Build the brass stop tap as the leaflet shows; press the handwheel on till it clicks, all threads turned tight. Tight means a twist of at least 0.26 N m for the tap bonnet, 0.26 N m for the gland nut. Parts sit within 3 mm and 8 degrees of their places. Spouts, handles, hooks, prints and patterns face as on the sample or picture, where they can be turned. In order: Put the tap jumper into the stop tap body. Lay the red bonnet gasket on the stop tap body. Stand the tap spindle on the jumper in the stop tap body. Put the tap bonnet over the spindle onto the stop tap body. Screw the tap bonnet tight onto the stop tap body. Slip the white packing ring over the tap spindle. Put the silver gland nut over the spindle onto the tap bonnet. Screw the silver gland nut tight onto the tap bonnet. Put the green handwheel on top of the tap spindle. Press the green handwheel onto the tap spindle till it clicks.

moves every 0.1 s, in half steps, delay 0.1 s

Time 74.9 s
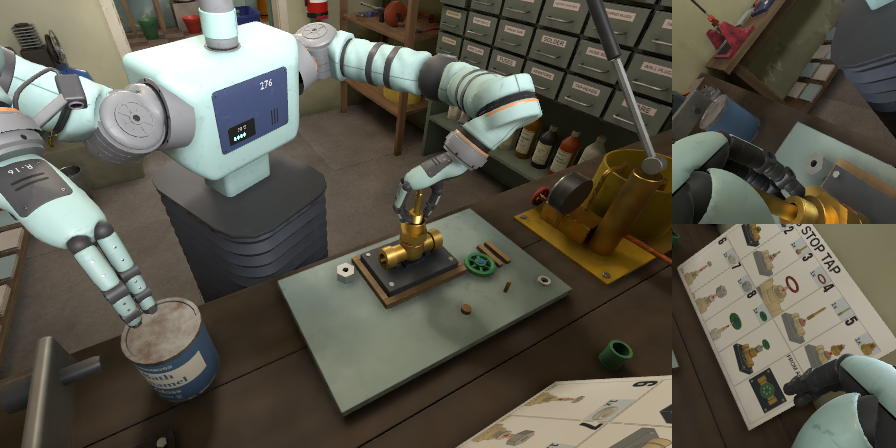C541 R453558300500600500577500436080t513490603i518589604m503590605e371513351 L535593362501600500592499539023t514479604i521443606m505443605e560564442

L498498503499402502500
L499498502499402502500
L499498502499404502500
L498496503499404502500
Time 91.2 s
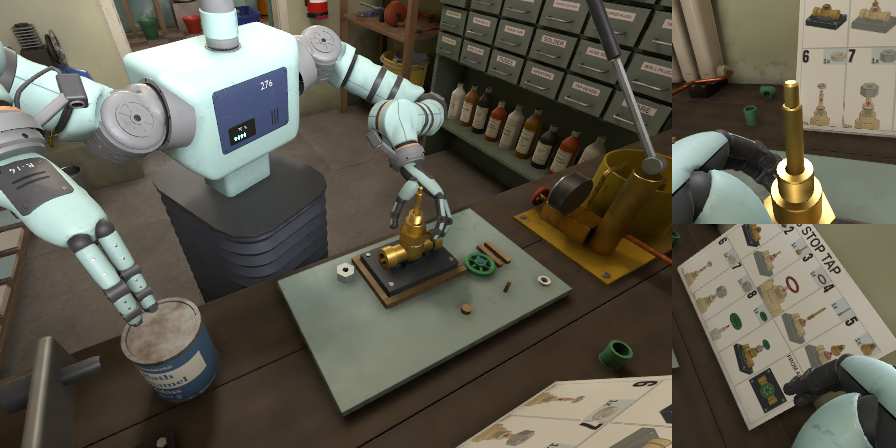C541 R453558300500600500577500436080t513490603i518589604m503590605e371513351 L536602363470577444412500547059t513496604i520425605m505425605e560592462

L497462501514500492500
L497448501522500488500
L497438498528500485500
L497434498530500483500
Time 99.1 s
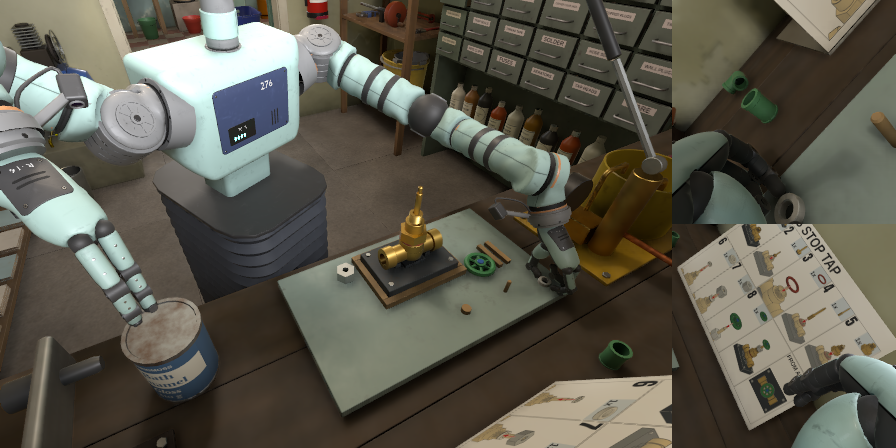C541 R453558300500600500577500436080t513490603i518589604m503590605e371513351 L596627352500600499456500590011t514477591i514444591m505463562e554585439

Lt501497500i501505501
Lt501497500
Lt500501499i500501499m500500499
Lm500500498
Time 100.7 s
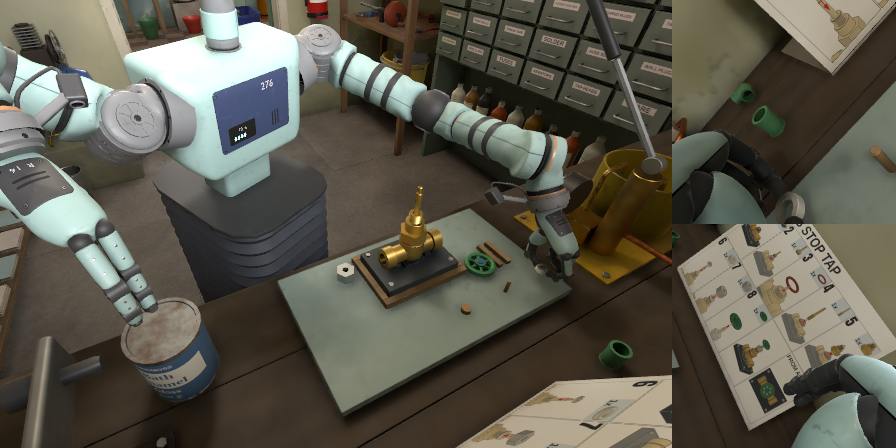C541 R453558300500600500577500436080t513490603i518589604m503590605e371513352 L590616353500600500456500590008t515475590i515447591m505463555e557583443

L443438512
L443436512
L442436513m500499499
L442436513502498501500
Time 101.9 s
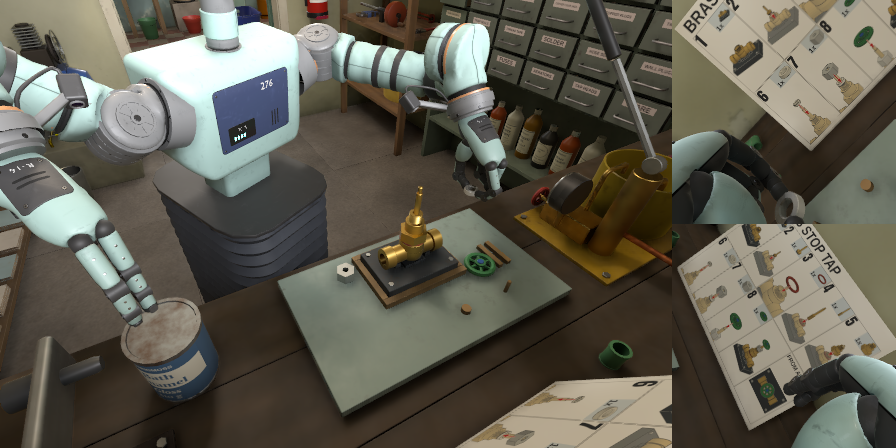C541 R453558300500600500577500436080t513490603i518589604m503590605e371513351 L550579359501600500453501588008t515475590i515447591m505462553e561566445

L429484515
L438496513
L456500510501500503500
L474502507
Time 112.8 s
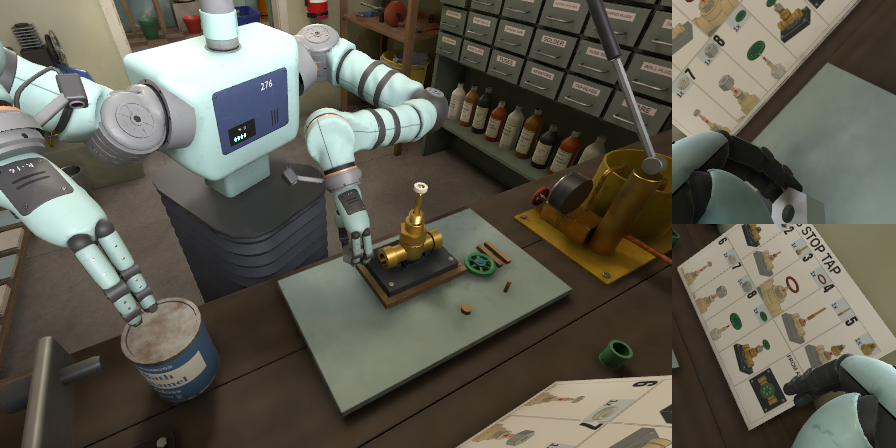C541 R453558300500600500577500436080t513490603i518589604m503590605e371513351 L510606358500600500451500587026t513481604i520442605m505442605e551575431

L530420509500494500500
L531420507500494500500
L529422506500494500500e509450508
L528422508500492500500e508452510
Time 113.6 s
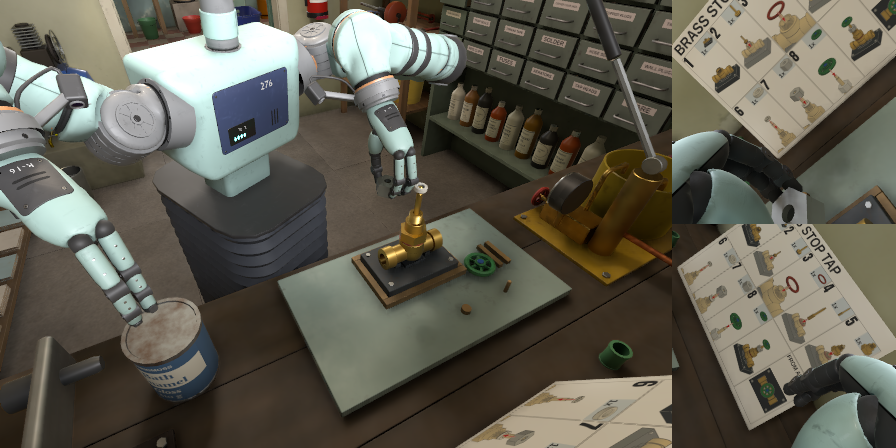C541 R453558300500600500577500436080t513490603i518589604m503590605e371512351 L524572360499600500442500582026t513481604i520442605m505442605e555551435

L540456511499492497500
L543488510498494499500
L541514509500494500500
L531520507
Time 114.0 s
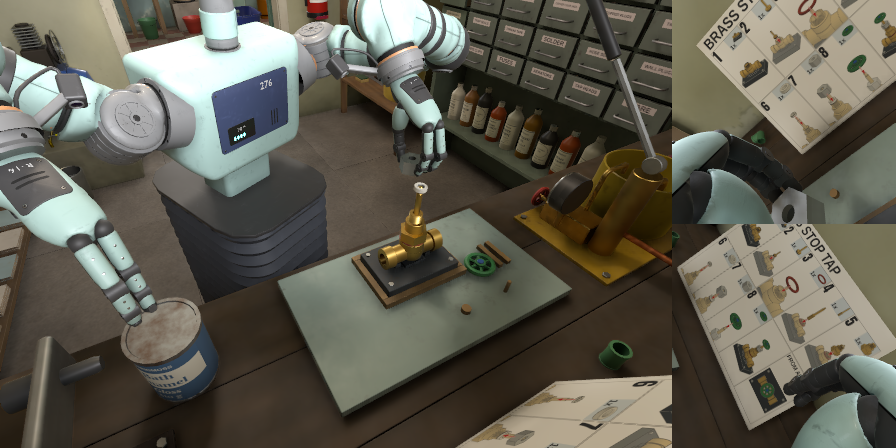C541 R453558300500600500577500436080t513490603i518589604m503590605e371513351 L533569362500600500438500579026t513481604i520442605m505442605e558550439

L517516506500496500500
hold
L498500503
L498498503
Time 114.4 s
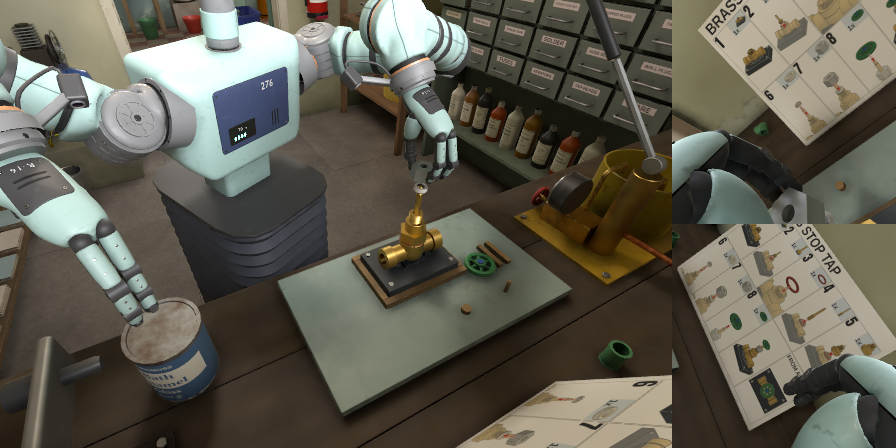C541 R453558300500600500577500436080t513490603i518589604m503590605e371513351 L535572362500600500437500578026t513481604i520442605m505442605e559552440

hold
Lt501489498i499506499m500506498
L501504503499500497500t502482496i499510498m499509497
L499508502499500494500t502478494i498512497m499511496
L497512501
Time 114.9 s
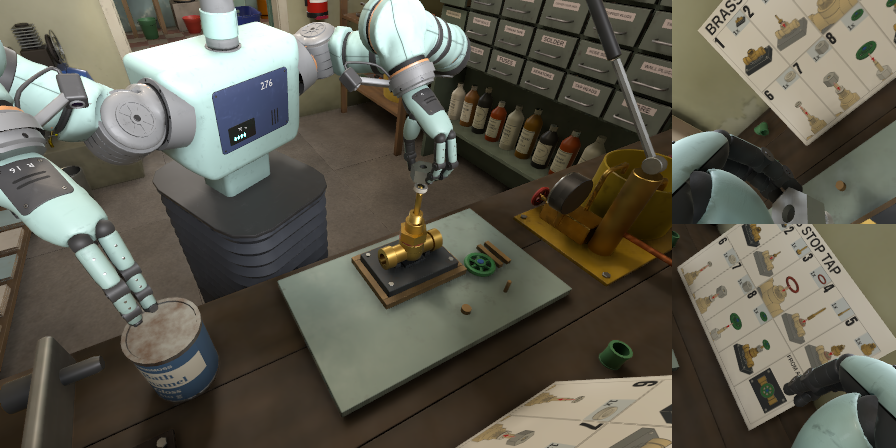C541 R453558300500600500577500436080t513490603i518589604m503590605e371513351 L535573362501600500437501578025t513481605i520443606m505443605e559553440

L499514502t502477493m500511495
L500514504
L500512504
L501512503
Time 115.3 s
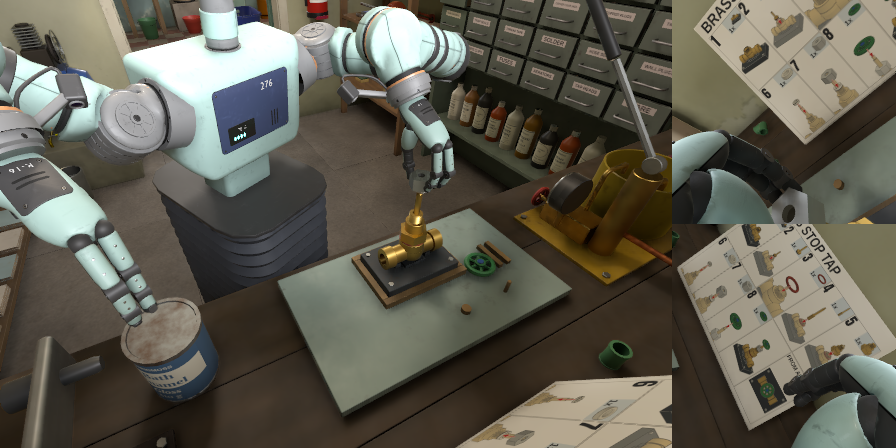C541 R453558300500600500577500436080t513490603i518589604m503590605e371513351 L535576362502600500437502578025t513481605i520443606m505443605e559555440

L501514503
L500514504
L500514504
L500514504
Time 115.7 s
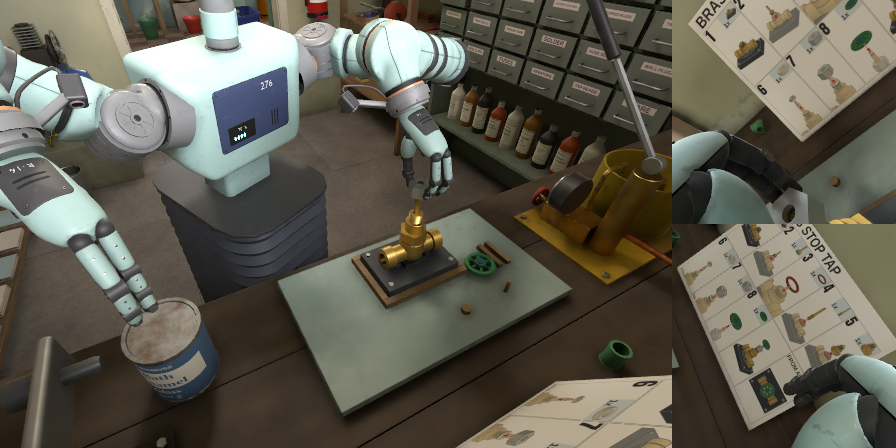C541 R453558300500600500577500436080t513490603i518589604m503590605e371513351 L535580362502600500437502578025t513481605i520443606m505443605e559558440

L499512502
L501506503
hold
hold
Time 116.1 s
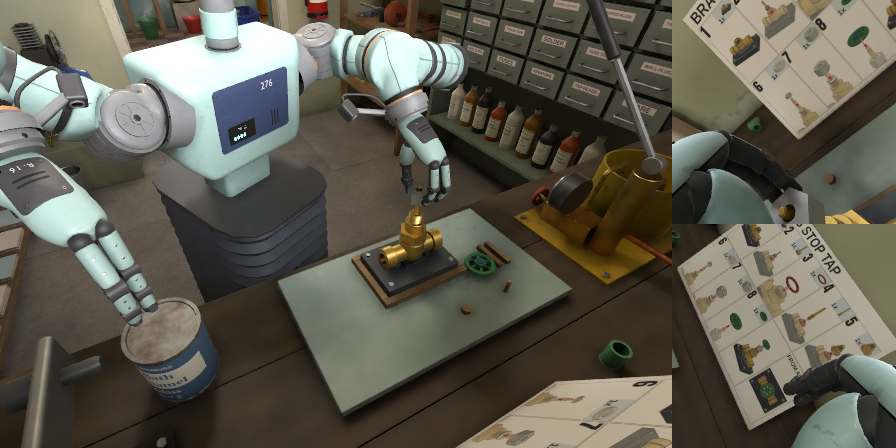C541 R453558300500600500577500436080t513490603i518589604m503590605e371513351 L535582362502600500437502578025t513481605i520443606m505443605e559559441

hold
L498500503500494500500
L501506503499488502500e497504493
L501512503498482503500
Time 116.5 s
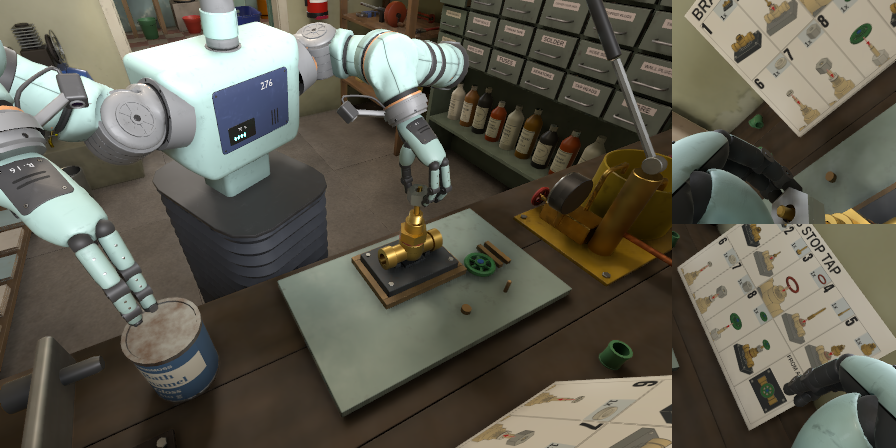C541 R453558300500600500577500436080t513490603i518589604m503590605e371513351 L535583362502600500433502575025t513481605i520443606m505443605e559559440

L500516504498476503500
L500516504499474502500
L501516503498472503500
L501516503498472503500
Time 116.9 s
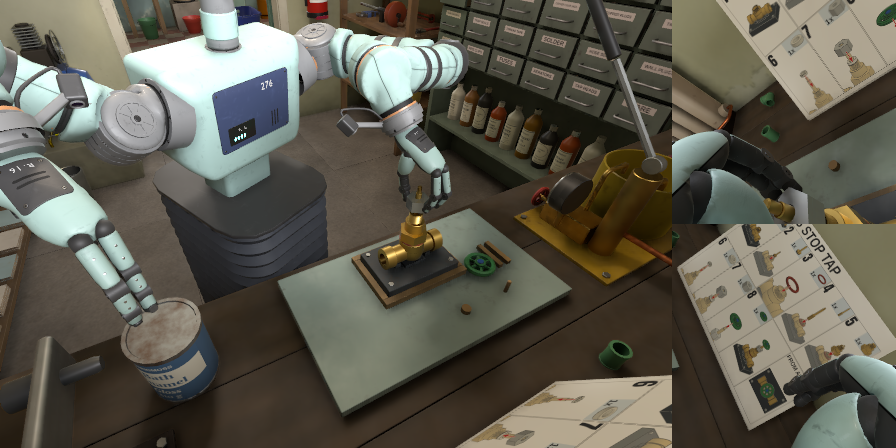C541 R453558300500600500577500436080t513490603i518589604m503590605e371513351 L535587362500600498420501560025t513481605i520443606m505443605e558556438

L501516506498474503500
L501512506499480502500
L501508503497486501500
L500504504497492501500
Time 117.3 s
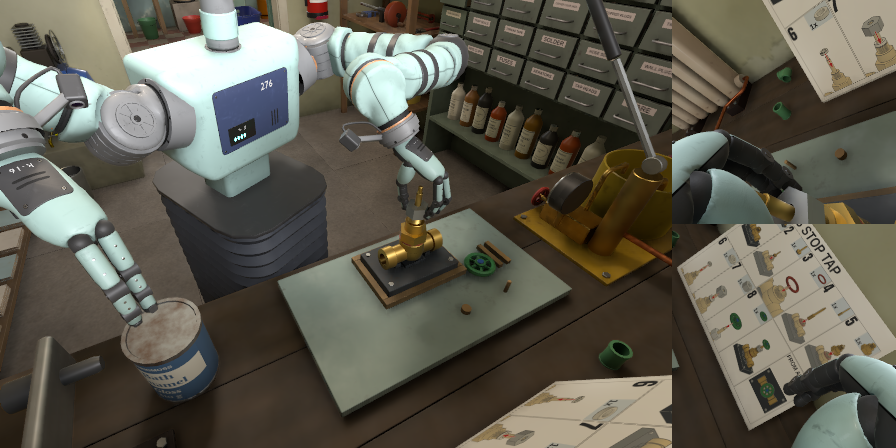C541 R453558300500600500577500436080t513490603i518589604m503590605e371513351 L535590362499600497412500547025t513481605i520443606m505443604e557554437

L500502504
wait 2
L500506504t501475492i499513496m499511496
L500508504m499512496
L500508504
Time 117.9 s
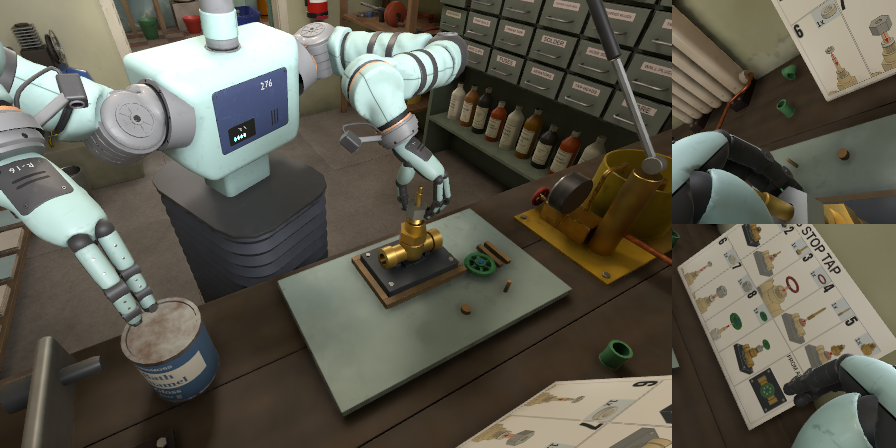C541 R453558300500600500577500436080t513490603i518589604m503590605e371513351 L535590362499600496411501545025t513480604i520443605m505443604e557554437

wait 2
L500512504t503469488i498516495m499514495
L500514504500500500500t503468487m499515494e499520497
L500514504i497517494
hold
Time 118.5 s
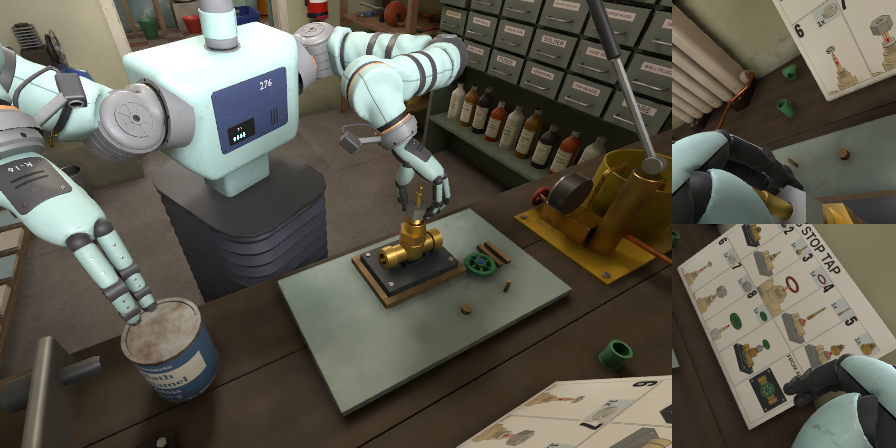C541 R453558300500600500577500436080t513490603i518589604m503590605e371513351 L535590362499600495411501545024t513480604i521443605m504443604e557555437

hold
L501506503t502472490i498515495m500514495
L500502504502508501500t502475492i499514496m501512496
L500502504500544500500t502477493i499512497m501511497
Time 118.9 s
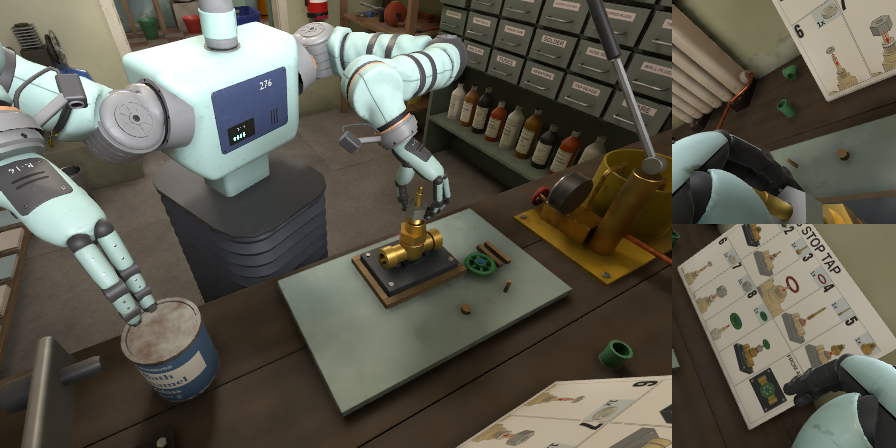C541 R453558300500600500577500436080t513490603i518589604m503590605e371513351 L535590362499600496412501547024t513480604i519443605m505443604e557555437

L500502504500580500500t501479494m500510497
L500502504500596500500t501480494i499511497
L499502502500600500500t501481495
L499502502498602499500i499511497m500510497e501572529
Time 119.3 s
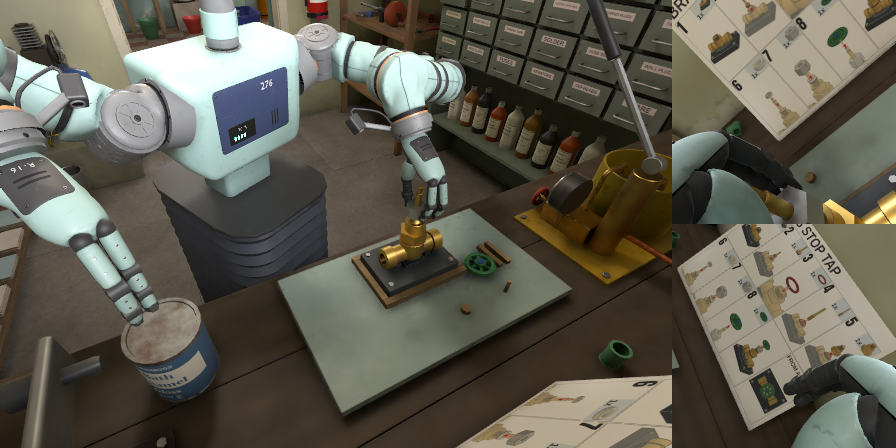C541 R453558300500600500577500436080t513490603i518589604m503590605e371513351 L535590362496600498460500591025t513480604i520443606m505443605e561571446

L498502503498602499500t501482495m500509497
L500502504500600500500e489542498
L501502503500600500500
L500502504499600502500
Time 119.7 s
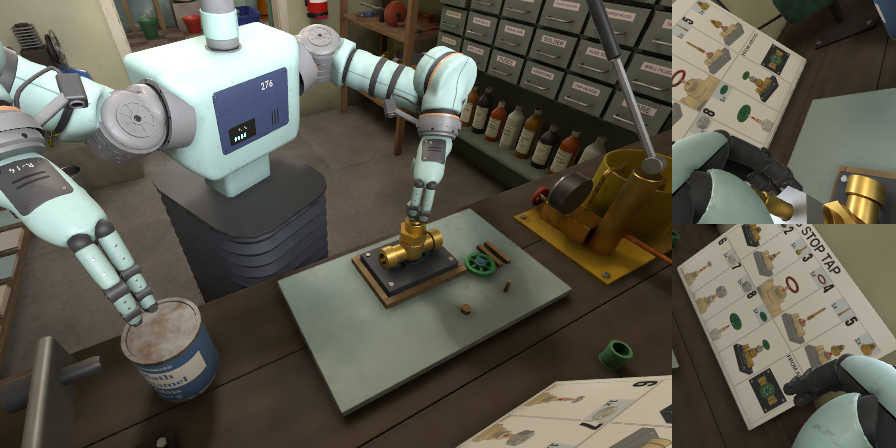C541 R453558300500600500577500436080t513490603i518589604m503590605e371513351 L535590362496600502534500594025t513480604i520443605m505443605e559580446

L500502504499600502500t502482495i499510497
L500502504497602501500e472484442
L500502504498602499500
L500502504498600499500t503483496
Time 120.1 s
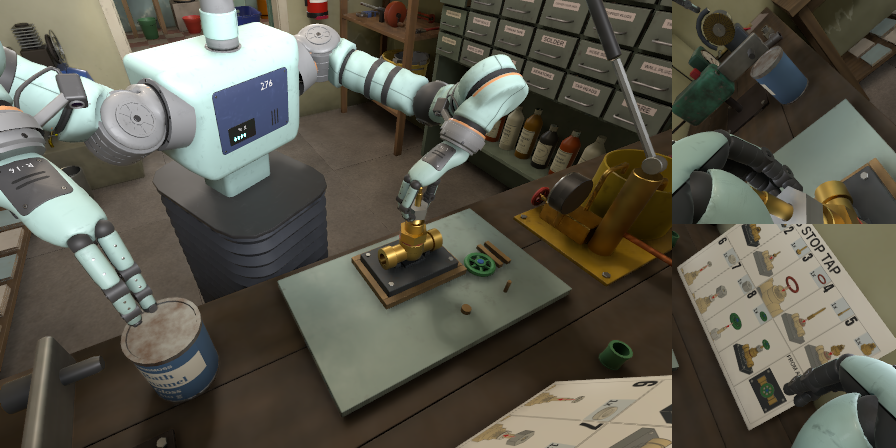C541 R453558300500600500577500436080t513490603i518589604m503590605e371513351 L535590362498600504589500545025t513480604i520443605m505443605e554575435

L500502504500594500500
L500502504500560500500
hold
hold
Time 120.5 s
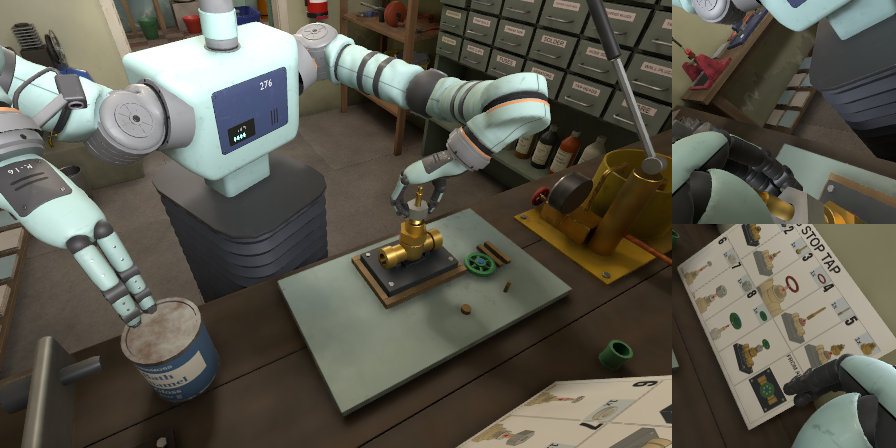C541 R453558300500600500577500436080t513490603i518589604m503590605e371513352 L535590362499600505600501502025t514481605i520443605m505444605e549567426

hold
L502502504498502499500t501486497i499506499m500506499
Lt501495500i500502500m500502500
L501502506499504502500t500501500i500499500m500499500
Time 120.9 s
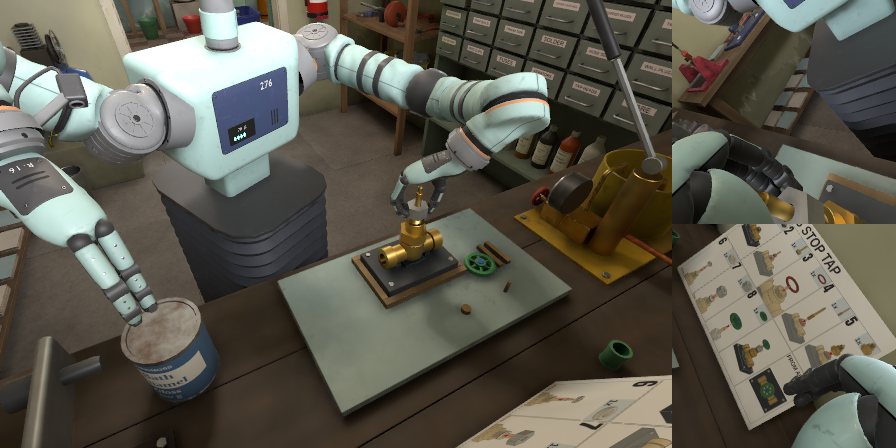C541 R453558300500600500577500436080t513490603i518589604m503590605e371513352 L535590362500600504600500501026t514482605i520443605m505443605e549567426

L502502504499498502500t500501500
L502502504498462499500t500502500i500498500m500498500
L501498506498422499500t500502500i500498500m500498500
L503496507497404501500t500505500i500494500m500494500e533556561
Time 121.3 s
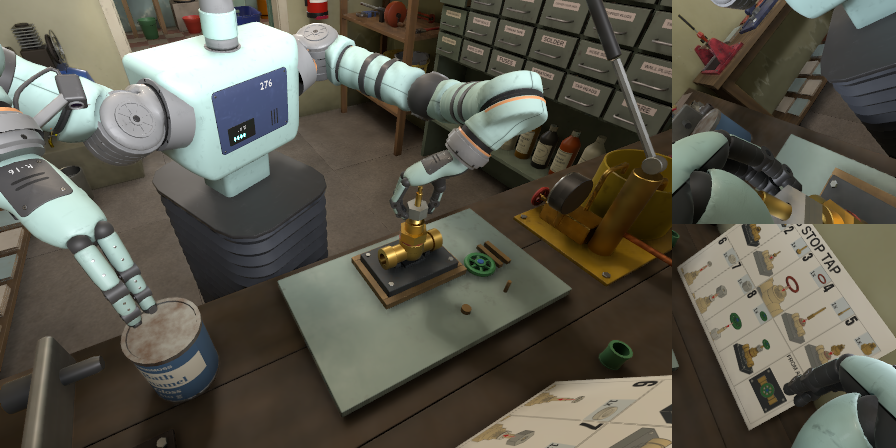C541 R453558300500600500577500436080t513490603i518589604m503590605e371513351 L535591362499600504595500530031t514484605i521441605m505440605e553573432

L504496505497402501500t500507500i500492500m500491500
L501496503498404499500t499504500
L499496502498404499500m500496500e521518549
L498496503498404499500
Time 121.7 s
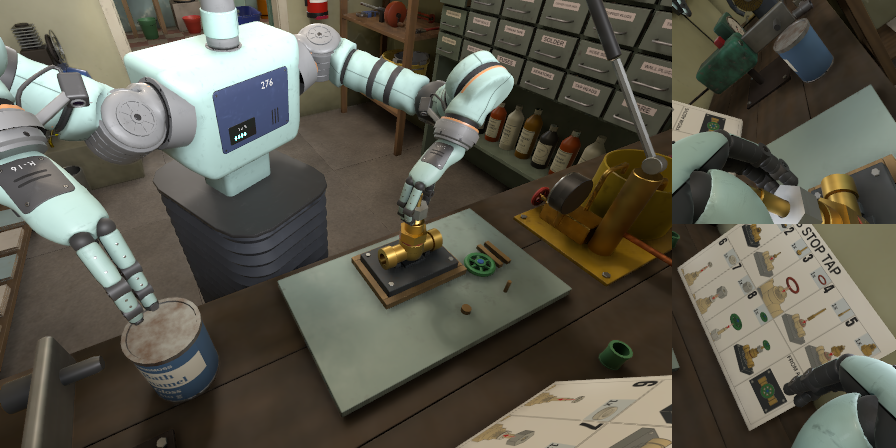C541 R453558300500600500577500436080t513490603i518589604m503590605e371513351 L535590362498600502550499587044t513489605i521433605m505432605e558580444

L500496504498402499500m500501500e516488527
L501494503498402499500
L501496503498404499500
L499496502500404500500e499448478
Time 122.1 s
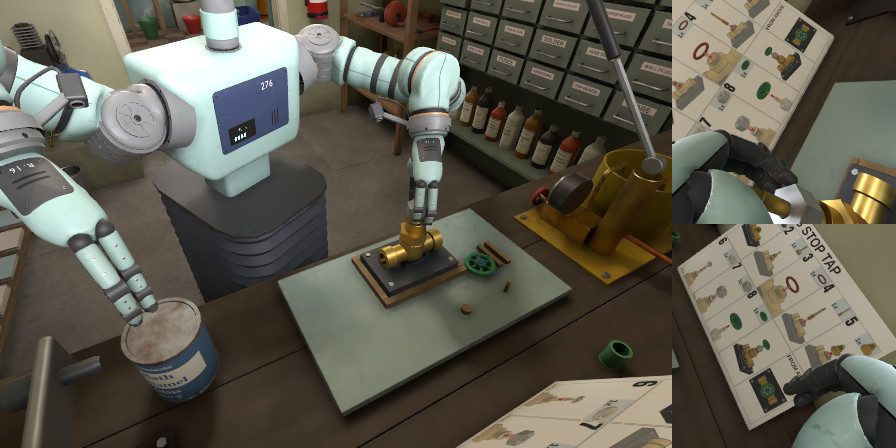C541 R453558300500600500577500436080t513490603i518589604m503590605e371513351 L535590362499600500478500598044t513489605i521433605m505433605e561573448

L498496503500402500500
L499496502500402500500
L499498502500402500500
L499496502500402500500
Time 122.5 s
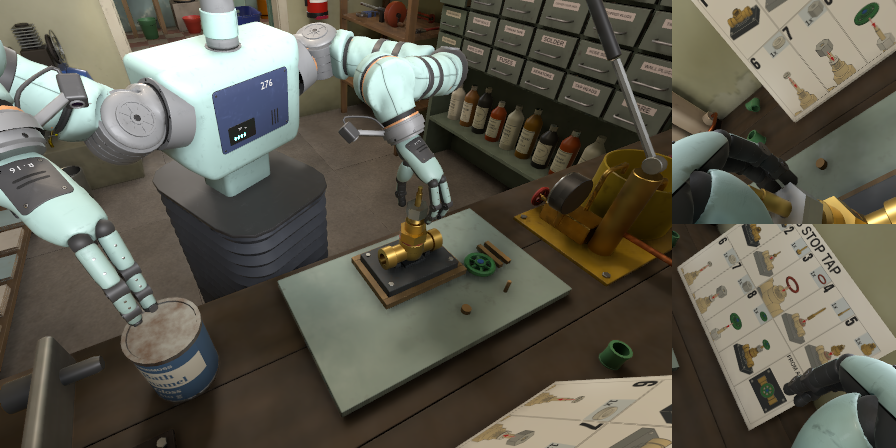C541 R453558300500600500577500436080t513490603i518589604m503590605e371513351 L535590362500600500418500557044t513489605i521433605m505433605e558556438

L498496503500404500500t500497500i499503500m500503500
Re501500498 L498496503500404500500t500495500i499505500m500505500e423382442
L498496503503410499500i500505500m500505500e395364446
L501492503500444500500t500495500i500505500m500505500e420408466
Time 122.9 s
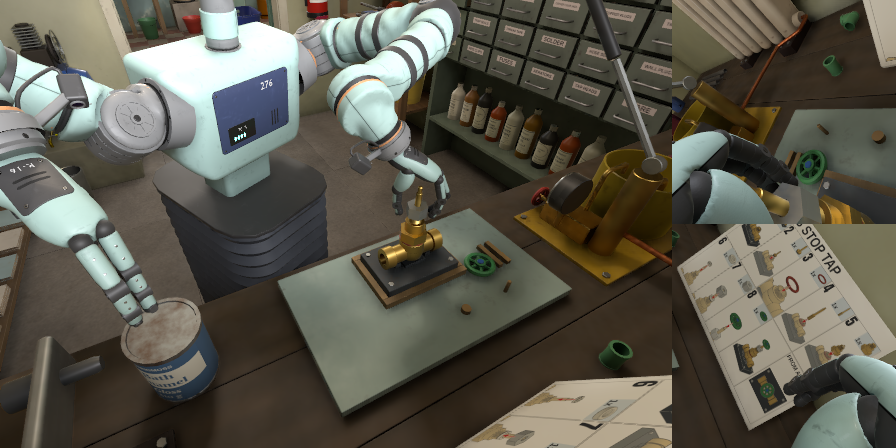C541 R453558300500600500577500436080t513490603i518589604m503590605e371513352 L535591362500600501401500489036t513486605i520437605m505437605e541529426

Lt500495500i500505500m500505500e470468491
Lt500495500i500505500m500501500
Lt500494500i500501500
L501498503500504500500t500494500i500499500m500499500
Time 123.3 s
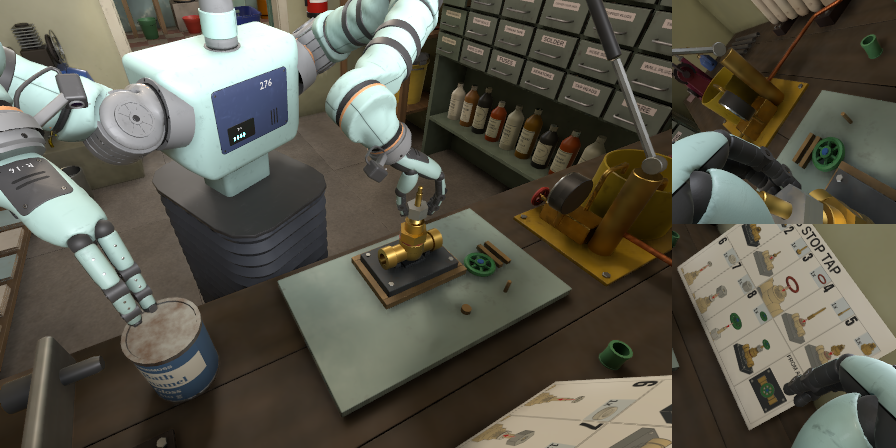C541 R453558300500600500577500436080t513490603i518589604m503590605e371512352 L535590362500600500402500481029t513482605i520441606m505439605e537525425

L499496502498512499500t500493498i500503499m500504499
L498498503500548500500t501487496i499507498m500507498
L500500504500586500500t501483495i499510498m500509497e574548551
L501498506500604500500
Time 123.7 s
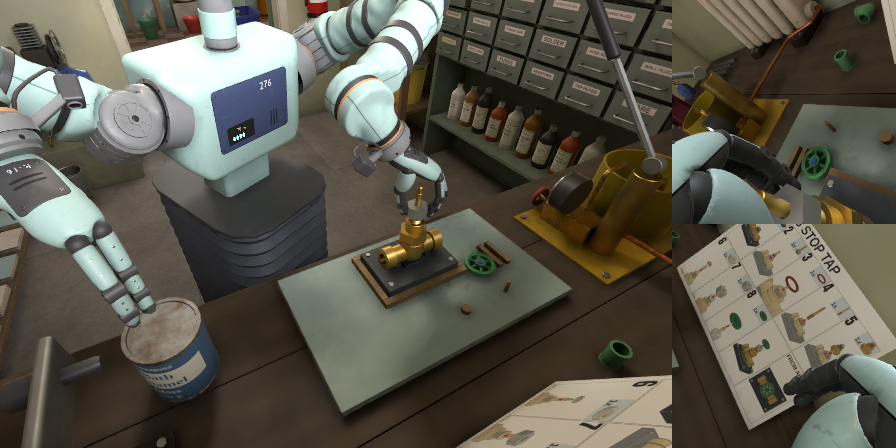C541 R453558300500600500577500436080t513490603i518589604m503590605e371513352 L535590362500600500401500516026t513478604i520441605m506439605e546529431

L501498506500608500500t501485496
L501498503499608502500
L499498502499608502500
L500498504500608500500
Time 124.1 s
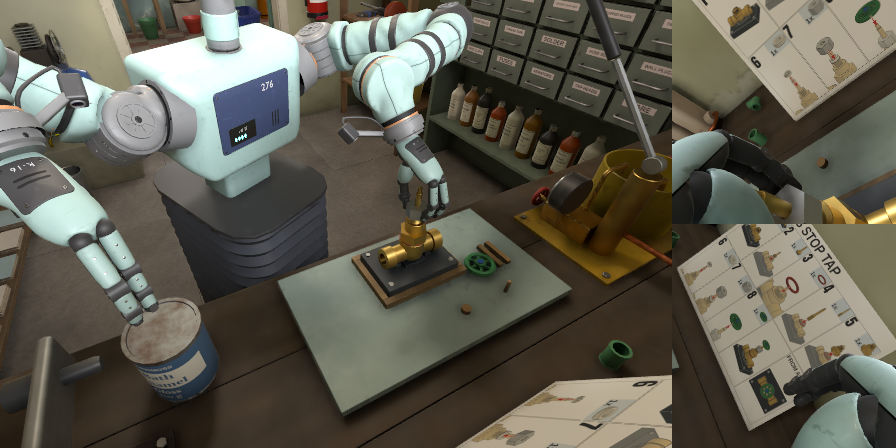C541 R453558300500600500577500436080t513490603i518589604m503590605e371513352 L535590362500600501445499584026t513479605i520441605m506440605e561547446

L500498504500608500500
L501498503499608502500
L501498503499608502500
L500498504499608502500
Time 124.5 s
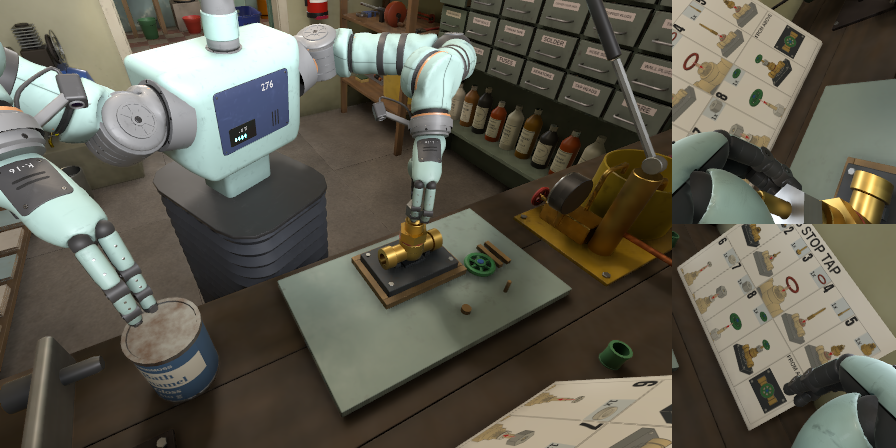C541 R453558300500600500577500436080t513490603i518589604m503590605e371513352 L535590362501600500524499597026t514479605i520441606m506440605e565560453

L501498503500608500500
L501498503500610500500
L498498503500610500500
L498498503500608500500
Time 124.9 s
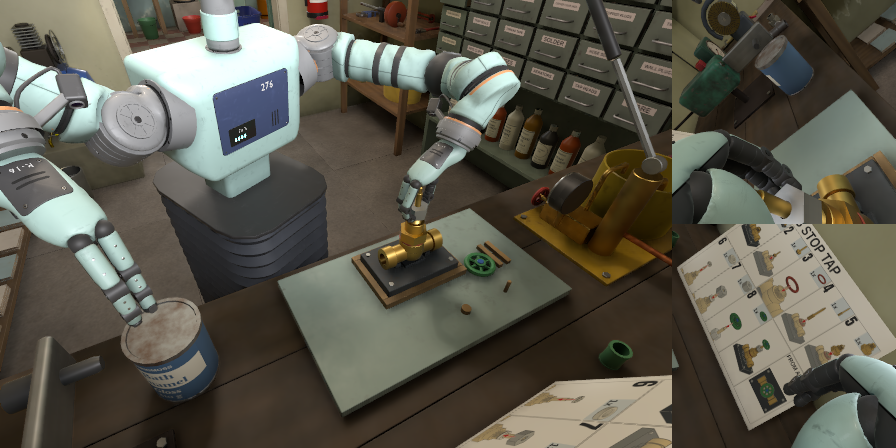C541 R453558300500600500577500436080t513490603i518589604m503590605e371513352 L535590362500600500588500548026t513479605i520441606m506440605e560565441

L498496503500600500500
L498496503498562499500
L498496503499522497500
hold
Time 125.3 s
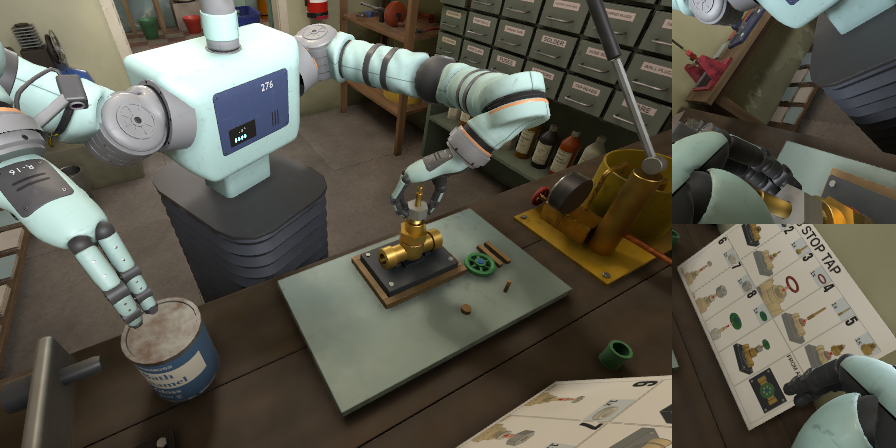C541 R453558300500600500577500436080t513490603i518589604m503590605e371513352 L535590362500600499600500501026t514479605i520441606m506440605e553562430

hold
L500496504500500500500t499488497i499507498m499505499
L500498504500502500500t500496499i500502499m500502499
Lt500501500i500499500m500499500
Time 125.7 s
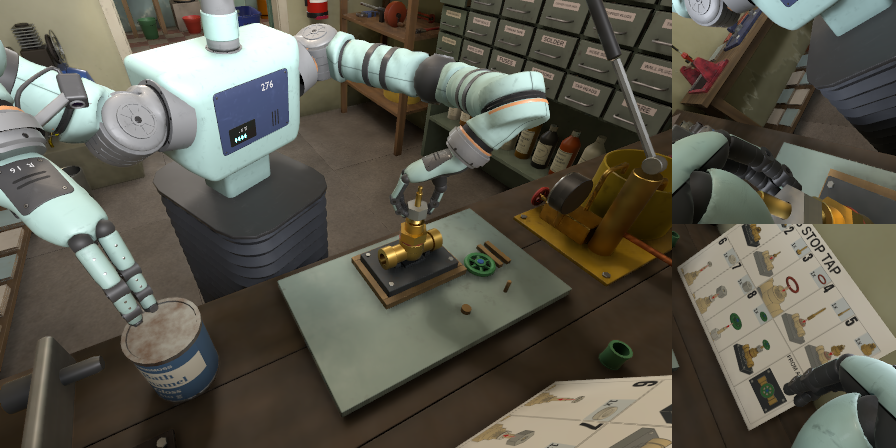C541 R453558300500600500577500436080t513490603i518589604m503590605e371513352 L535590362500600500600500501026t513479605i520441605m505440605e553562430

L500496504500496500500t500501500i500499500
L500496504500460500500t500501500i500498500m500498500
L500498504500422500500t500502500i500497500m500497500
L501498506500406500500t501506500i500494500m500494500
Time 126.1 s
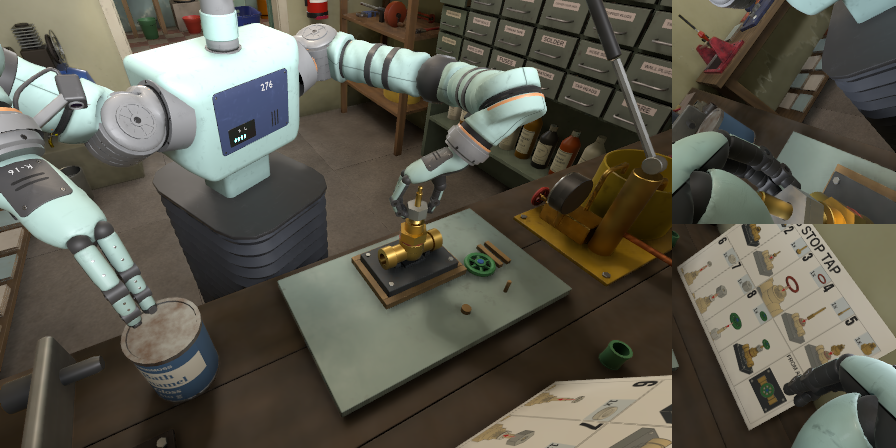C541 R453558300500600500577500436080t513490603i518589604m503590605e371513352 L535590362500600500595499530032t513482605i520439605m506438605e557564437

L500496504500402500500t501509500i500493500m500494500
L498496503498402499500t500507500i500495500m500497500e526502564
L499496502497402501500t499503500m500499500
L499498502497402501500
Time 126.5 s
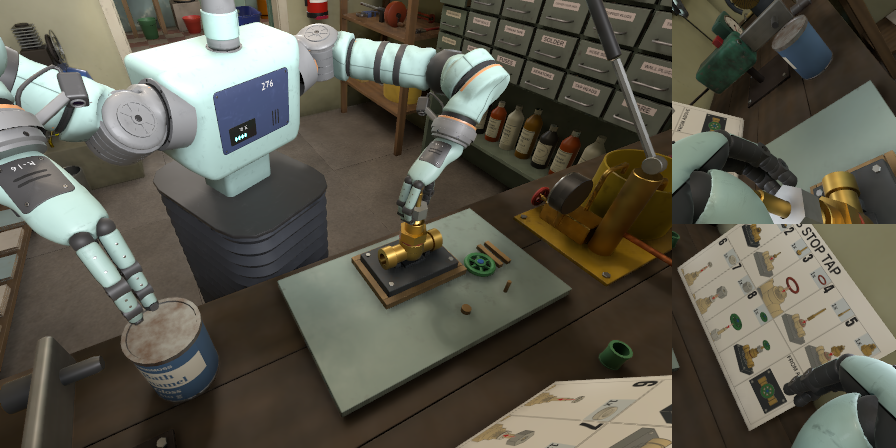C541 R453558300500600500577500436080t513490603i518589604m503590605e371512352 L535590362501600500549499587045t513490605i520433605m506433605e563563450

L498498503499404502500t500499500
L498496503499404502500
L499496502499404502500
L499496502500402500500
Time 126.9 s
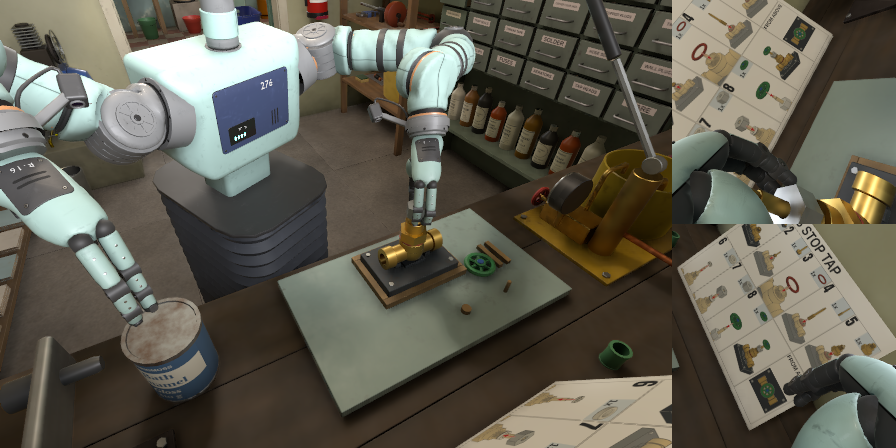C541 R453558300500600500577500436080t513490603i518589604m503590605e371512351 L535590362500600500478500598044t513489605i520432605m506433605e564552452

L499496502500402500500
L499496502500402500500
L499496502500402500500
L499496502500402500500
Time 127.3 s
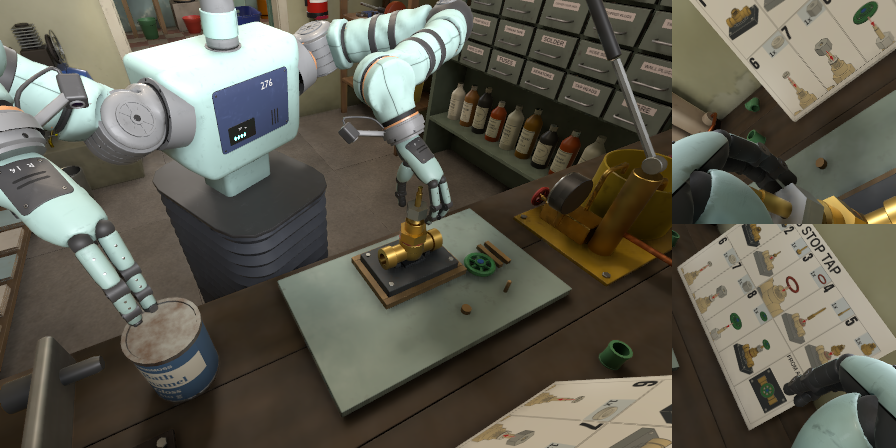C541 R453558300500600500577500436080t513490603i518589604m503590605e371512351 L535590362500600500418500557044t513489605i520432605m506433605e555537440

L498496503500400500500t500497500i500503500m500503500
L500496504501402498500t500495500i500505500m500505500
L500496504501410498500i500505500
L498496503500444500500t500495500i500505500m500505500
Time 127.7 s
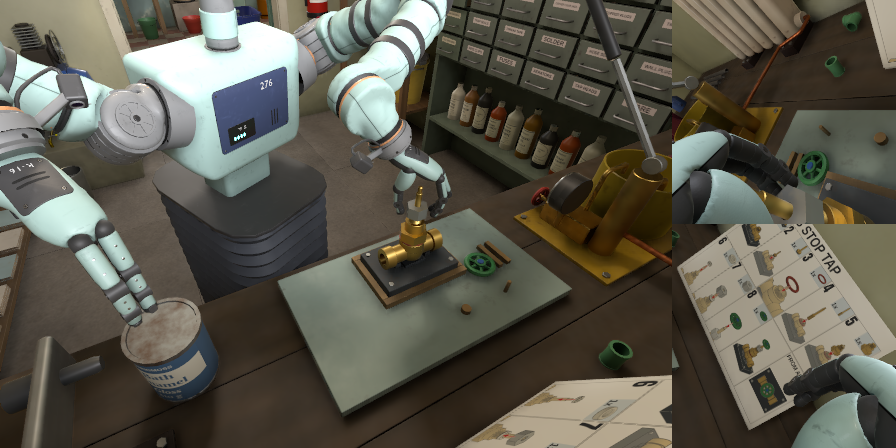C541 R453558300500600500577500436080t513490603i518589604m503590605e371512352 L535590362500600500401500488036t513485605i520436605m506437605e538524426

Lt500495500i500505500m500505500
Lt500495500i500505500m500505500
L500498504500504500500t500495500i500505500m500499500
Lt499500500i500505500
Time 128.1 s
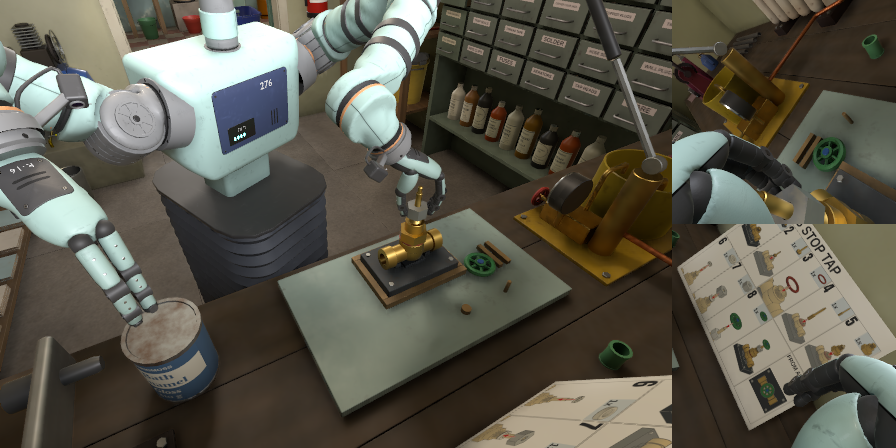C541 R453558300500600500577500436080t513490603i518589604m503590605e371512352 L535590362500600500402500481029t513482605i520442606m506440605e536523425

L499498502500510500500t500496499i500502499m500502499
L499498502500548500500t500490498i499504499m500506499
L498498503500588500500t500489498
L500498504499604502500t501489498i499506499m500507499
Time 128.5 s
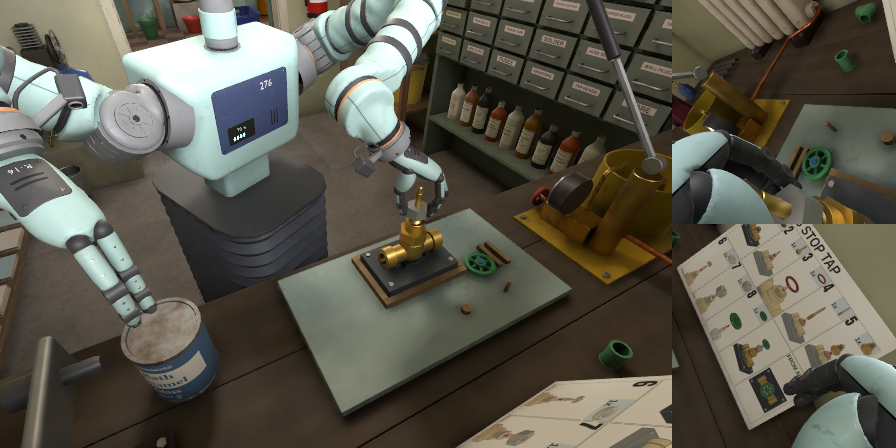C541 R453558300500600500577500436080t513490603i518589604m503590605e371512352 L535590362501600500401500517027t513480605i520441606m506439605e545527431

L500498504499608502500t501488497i499508498m500508498
L499498502500608500500t501487497i499509498
L499498502500608500500t501485496m499508497
L498498503499608502500t501484495m499509497
